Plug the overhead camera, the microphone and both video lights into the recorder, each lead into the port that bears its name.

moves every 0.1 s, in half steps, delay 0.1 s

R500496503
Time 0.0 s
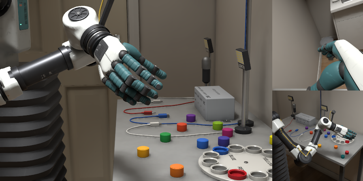C511 R509527434583555488484503401096t515488623i521606624m504606625r487607622l472604602e402536457

R500498503
Re494494502
hold
R501498504e494492515
Re489488522
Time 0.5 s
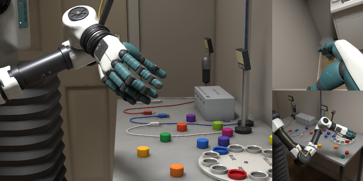C511 R509527434583555488484503401096t515488623i521606624m504606625r487607622l472604602e401536458

Re488478526
Re486478524
Re488478523
R500498503e488476520
Re491476518
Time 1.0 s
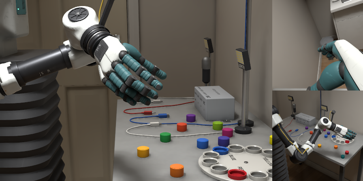C511 R509527434583555488484503401096t515488623i521606624m504606625r487607622l472604602e399532464

Re491478515
Re493482511
R501496502
hold
hold
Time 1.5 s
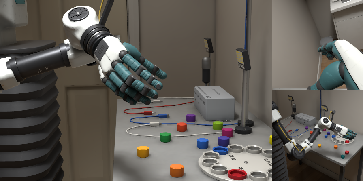C511 R509527434583555488484503401096t515488623i521606624m504606625r487607622l472604602e398528469

hold
hold
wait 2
R494504502500502503500
R479526497503506510500
R454562491507514525500
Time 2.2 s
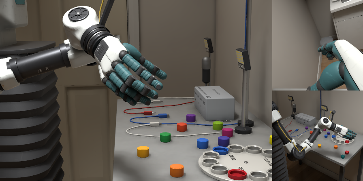C511 R509527434583555488484503401096t515488623i521606624m504606625r487607622l472604602e398528468

R423594485512522540500
R395616488515526550500
R378616494516528554500
R378602499514526555500
R392580504512524550500
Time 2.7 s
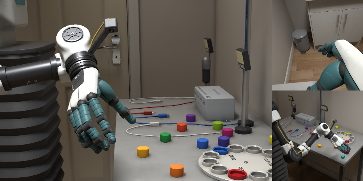C511 R487552431557580482465504406096t515488623i521606624m504606625r487607622l472604602e390529469

R421550505508516535500
R458524503505508519500
R487506503
hold
hold
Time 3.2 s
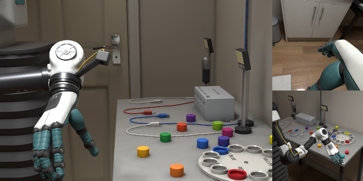C511 R469565432533593483454500411096t515488623i521606624m504606625r487607622l472604602e385529470

hold
R501496502
hold
B500503502
B500510508
B501519516
